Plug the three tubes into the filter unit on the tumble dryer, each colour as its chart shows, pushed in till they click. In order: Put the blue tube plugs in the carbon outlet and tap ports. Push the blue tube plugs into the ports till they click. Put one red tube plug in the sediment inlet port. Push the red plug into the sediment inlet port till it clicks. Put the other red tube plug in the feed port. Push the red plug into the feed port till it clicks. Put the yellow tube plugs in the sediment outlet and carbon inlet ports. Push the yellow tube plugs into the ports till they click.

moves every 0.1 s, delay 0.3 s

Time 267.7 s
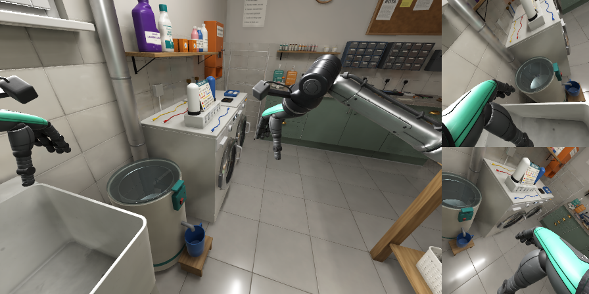C530 R537560355500600499480501598096t515488623i521606624m504606625r487607622l472604602e607544286 L409558325500600500520500402096t515512623i521394624m504394625r488393622l472396602e381557238

hold
Lm500502500
Li498500500m500519499r500511501l500502501
Li496500500m500544485r500542494l502524507
Li495500500m501555462r502563467l506554496
Lm502541456r503551448l507561468
Li498500500m502518469l504537454
Lm501504487l502511463
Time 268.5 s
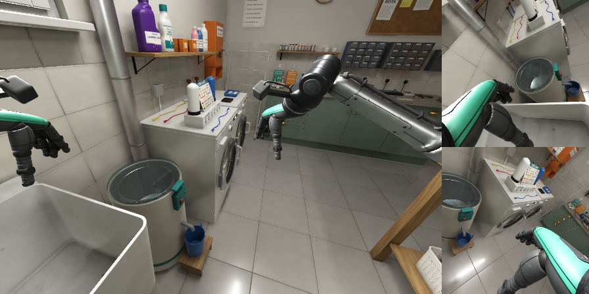C530 R537560355500600499480501598096t515488623i521606624m504606625r487607622l472604602e607544286 L409558324500600500520500402080t515512623i517394624m504439609r488437614l474423609e381557238

Lm500501494l501500487
Lm500500495r500499495l501500495
Rm500498500 Ll500500497
Ri498500500m500481499r500489501l500498501 Lr500500498l500500498
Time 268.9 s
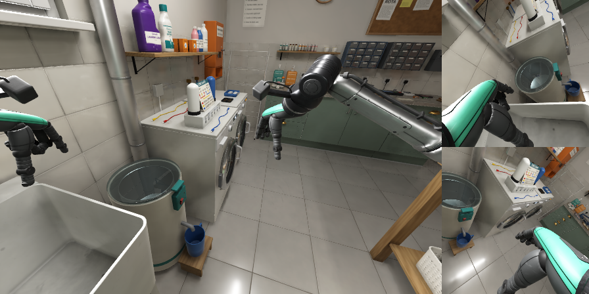C530 R537560355500600499480501598096t515488623i521606624m504606625r487607622l472604602e607544286 L409558324500600500520500402072t515512623i515395624m506456577r490461570l479461563e381557238

Ri496500500m500456485r500458494l502476507 Lr500500499l500500499
Ri495500500m502445462r502437467l506446496
Rm502459456r503449447l507439468
Ri498500500m502482469r502477457l505461455
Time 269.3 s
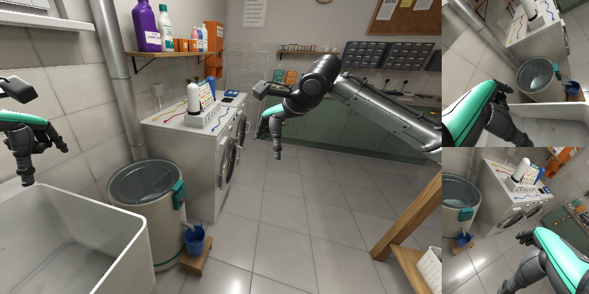C530 R537560355500600499480501598086t515488623i518605624m504572617r487577620l473589608e607544286 L409558325500600500520500402072t515512623i515394624m506456574r490460567l479461560e381557238

Rl501488464
Rm500499494r500500496l500500486
Ri500499500m500500495r500500495l500501494
R500503498t500506501i500494501 L502503499t500494501i500505501
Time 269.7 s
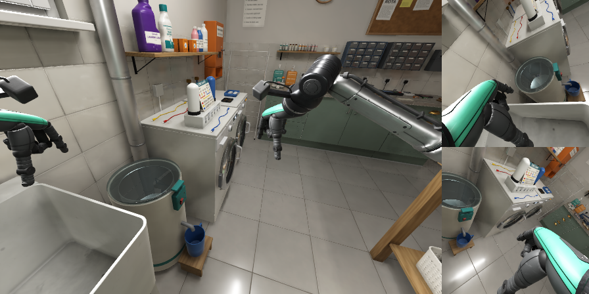C530 R537560355500600499480501598072t515488623i516605624m506543579r490540571l478538564e607544286 L409558325500600500520500402072t515512623i515394624m506456574r490460566l479461560e381557238

R501508495500500499500t500511501i500489501 L504508497500500502500t500489501i500511501
R502516490501500497500t500512501i500486498 L507517493499500503500t500489501i500511501
R503524485501500495500t500511499i499486492 L511526490499500505500t500490500i500512496
R503530481501500494500t500511494i500486485 L515533487499500506500t500490494i500514487
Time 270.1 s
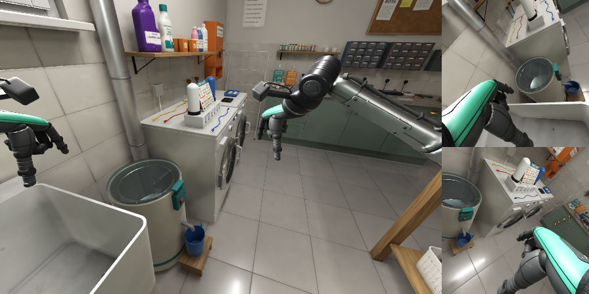C530 R538562354501600499480501598062t515494624i516599625m506544574r490540567l478539560e608545285 L410560324499600500519500402063t515506624i515401625m506456574r490460566l479461560e381557237

R504535478501500493500t500513485i501488485 L517538486499500506500t500488486i501514483
R503535478502500493500t500511484i501490491 L516538486498500506500t501488483i501510487
R503533480502500494500t501509488i501491497 L516536487498500506500t501491487i501510494
R503526484501500495500t501510495i500496500 L513528490499500505500t501489494i500503499
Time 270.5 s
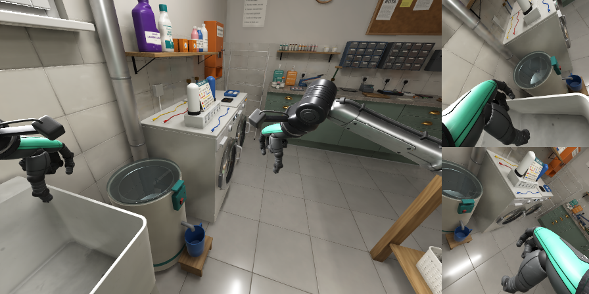C530 R539574346509600501480500598036t516510618i516578611m506544574r490540566l478539560e612547281 L415573319491600499520500402038t516491619i516420613m506456574r490460566l479461560e380560232

R502518489t500503500i500499500 L509520493499500504500t500491498i500505500
R501510494500500498500t500506498i501492497m500500499r500501498l501501498 L504511496t500498499i501504499r500500499
Rt500499499i500498499m501500500r500501500l501500500 L502504498t500494498i502511496m500500498r500500497l500500498
Rt501502499m500500501 Lt500499500i500501500m500500501r499500500l500499500
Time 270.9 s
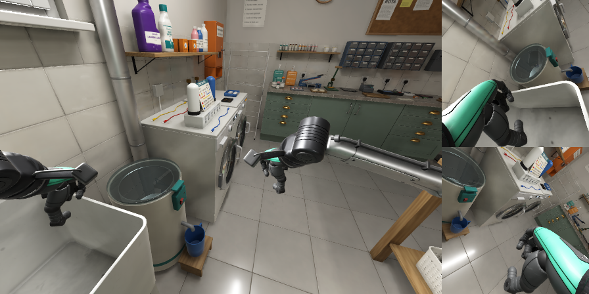C530 R541585340516599503480500598021t516521607i517571608m506544574r490540566l478539560e614549278 L420585315483599497520500402021t517478606i517427608m506456574r490460566l479461560e380564230

Rt500501500i500499501m500500501 Lm500500501r500500501l500500501
Rt501510498i502491497m500500498r500500497l500500498 Lt500501501l500500501
Rt500501500i500499500m500500499r500500499l500500499 B500499500
Ri499504501m500500501 B502497502
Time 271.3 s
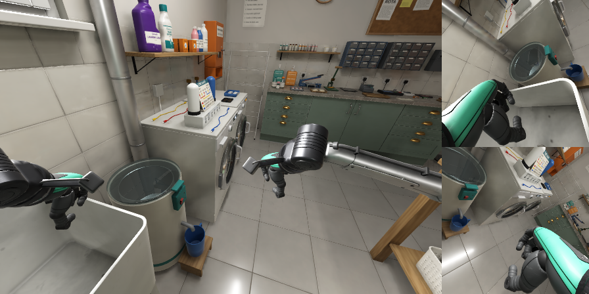C530 R541586339517598503480500598018t517523606i517568607m506544574r490541566l479539560e614550277 L421586314483598496520500402016t517475606i517432607m506456574r490460566l479461559e380564230

Rm500500501r500500502l500500501 B504493504
Rm500500501r500500501 B505490505
R501501501 B506486507
B509483509
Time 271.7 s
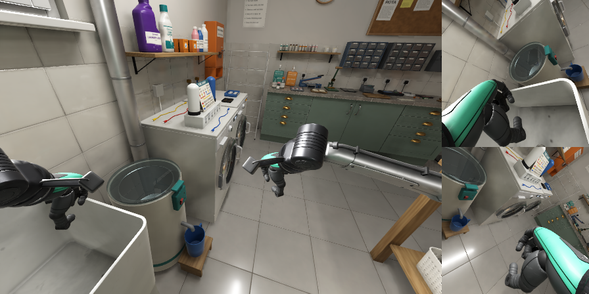C530 R541586339517598504480500598017t517524606i517569608m506543574r490540566l479539559e614550277 L421586314483599496520500402017t517476606i517431607m506456574r490460566l479461560e380564230

B511479511
B512476513
B514473515
B516470516
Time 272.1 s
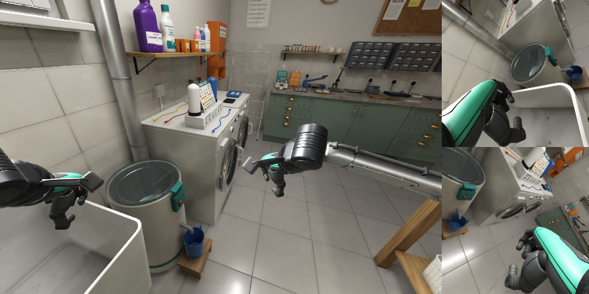C530 R541586339517598504480500598017t517524606i517569608m506543574r490540566l479539559e614550276 L421586314483599496520500402017t517476606i517431607m506456574r490460566l479461560e379564230

B517466517
B518463519
B521461521
B522458523
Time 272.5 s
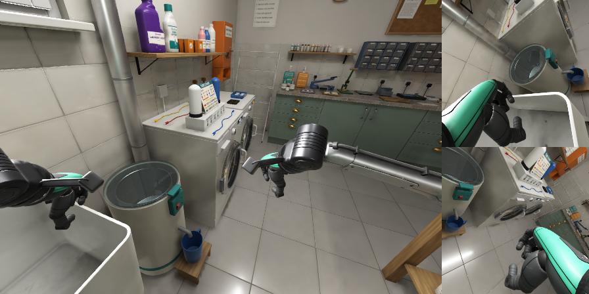C530 R541586339517598503480500598017t517524606i517569608m506543574r490540566l479539559e613550276 L421586314483599496520500402017t517476606i517431607m506456574r490460566l479461560e379564230

B523455524
B525452525
B527450527
B528448528
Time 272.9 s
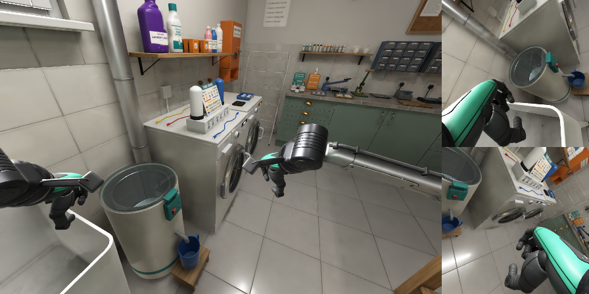C530 R541586339517598503480500598017t517524606i517569608m506543574r490540566l479539559e613550275 L421586314483599496520500402017t517476606i517431607m506456574r490460566l479461560e378564229

L500500501 B529446529
B530443530
B531441532
B532440532
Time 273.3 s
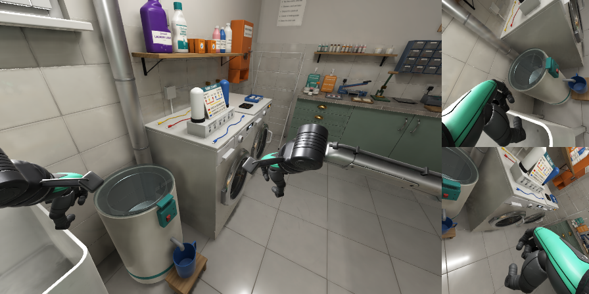C530 R541586339517598503480500598017t517524606i517569608m506543574r490540566l479539559e613550274 L421586314483599496520500402017t517476606i517431607m506456574r490460566l479461560e378564229

B533438533
B534436534
B534435535
B535435535
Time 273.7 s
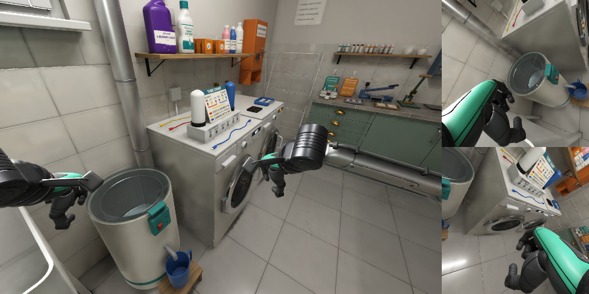C530 R541586339517598504480500598017t517524606i517569608m506543574r490540566l479539559e612550274 L421586314483599496520500402017t517476606i517431607m506456574r490460566l479461560e378564229

B536433536
B537432536
B537432537
B537431537
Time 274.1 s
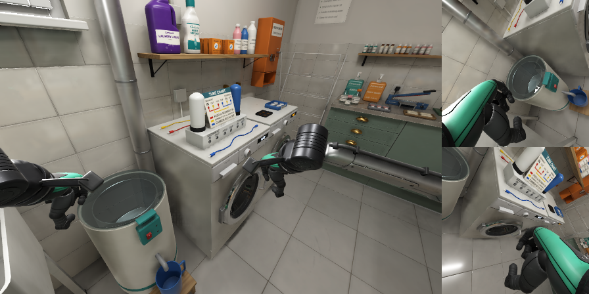C530 R541586339517598504480500598017t517524606i517569608m506543574r490540566l479539559e612550274 L421586314483599496520500402017t517476606i517431607m506456574r490460566l479461560e377564229

B537430537
B537431537
B537431537
B537431537
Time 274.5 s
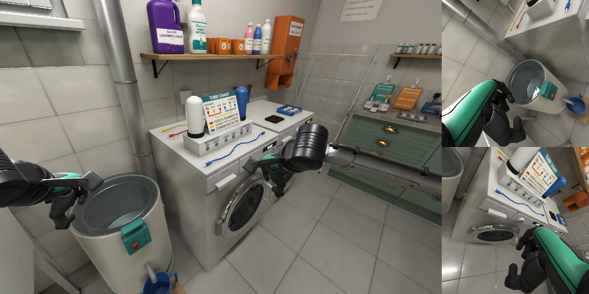C530 R541586339517598503480500598017t517524606i517569608m506543574r490540566l479539559e614550278 L421586314483599496520500402017t517476606i517431607m506456574r490460566l479461560e380564230

B537431537
B537432537
B536432536
B536433535
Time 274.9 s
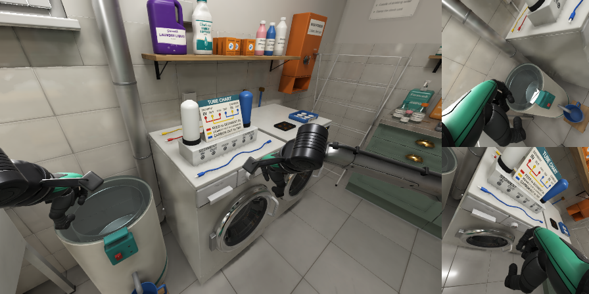C530 R541586339517598503480500598017t517524606i517569608m506543574r490540566l479539559e612550274 L421586314483598496520500402017t517476606i517431607m506456574r490460566l479461560e377564229

B535434535
B535436535
B534437534
B533438533
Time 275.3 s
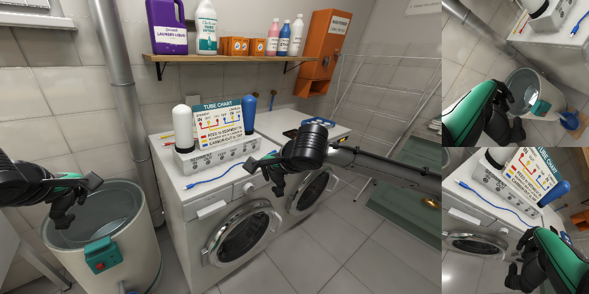C530 R541586339517598503480500598017t517524606i517569608m506543574r490540566l479539559e614550278 L421586314483598496520500402017t517476606i517431607m506456574r490460566l479461560e380564230

B531440532
B531442531
B530444530
B529446529
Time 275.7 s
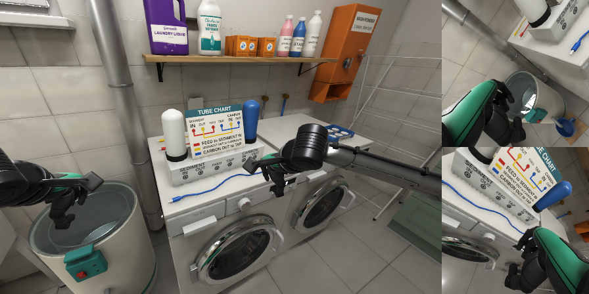C530 R541586339517598503480500598017t517524606i517569608m506543574r490540566l479539559e612550274 L421586314483598496520500402017t517476606i517431607m506456574r490460566l479461560e377564229

B527448528
B526450526
B524453525
B523456524
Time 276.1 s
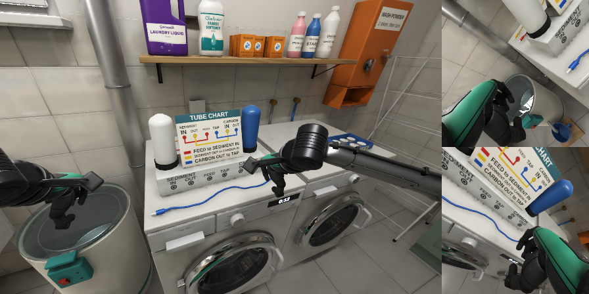C530 R541586339517598503480500598017t517524606i517569608m506543574r490540566l479539559e614550277 L421586314483598496520500402017t517476606i517431607m506456574r490460566l479461560e380564230

B522458522
B520461520
B518464519
B517467518
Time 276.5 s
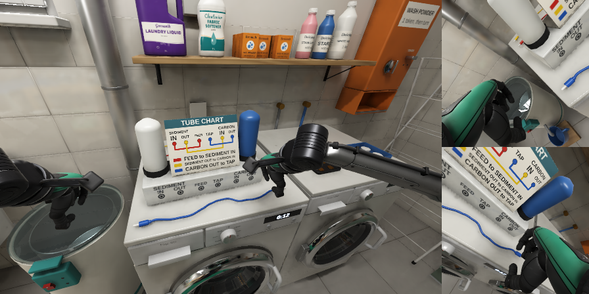C530 R541586339517598503480500598017t517524606i517569608m506543574r490540566l479539559e613550275 L421586314483598496520500402017t517476606i517431607m506456574r490460566l479461560e378564229

B516470516
B514474514
B512477512
B510480511
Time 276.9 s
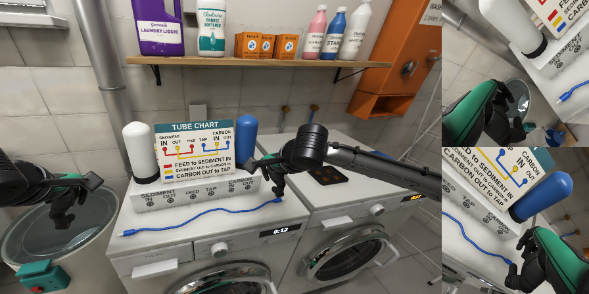C530 R541586339517598503480500598017t517524606i517569608m506543574r490540566l479539559e613550276 L421586314483598496520500402017t517476606i517431607m506456574r490460566l479461560e379564229

B508483509
B506487507
B505491505
R499499499 B503494503
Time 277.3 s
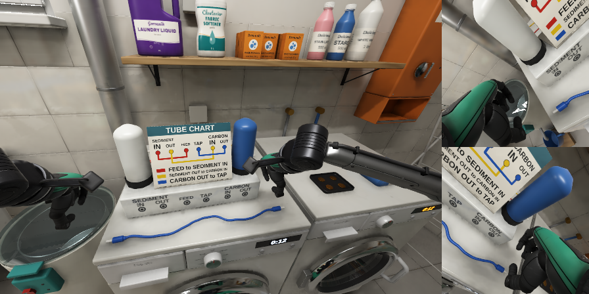C530 R541586339517598503480500598017t517524606i517569608m506543574r490540566l479539559e614550277 L421586314483598496520500402017t517476606i517431607m506456574r490460566l479461560e380564230

hold
hold
hold
hold
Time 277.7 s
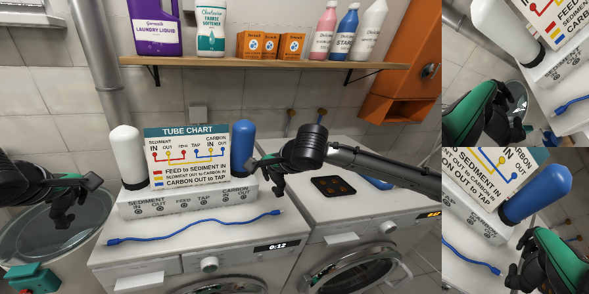C530 R541586339517598503480500598017t517524606i517569608m506543574r490540566l479539559e614550277 L421586314483598496520500402017t517476606i517431607m506456574r490460566l479461560e380564230

hold
hold
B492498499
B480494499
